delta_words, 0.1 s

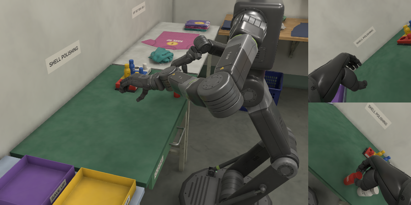R 115 669 1406, -6 100 0, -99 -6 11, 20, tips 15 29 124, 21 63 126, 4 63 125, -12 57 121, -27 59 109. L -95 571 1068, -42 87 26, 74 49 -46, 51, tips 15 -14 124, 21 -80 126, 4 -79 126, -12 -80 121, -28 -82 109. Base. Camera 1553, -1 50 87, 100 1 0

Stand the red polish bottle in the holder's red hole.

R left 1 up 3 away 1 close 15t502513496i500491497m500497499r500500500l500500500 L right 0 close 1t500501500i500500500m500500500r500499500l500500500 B500500500
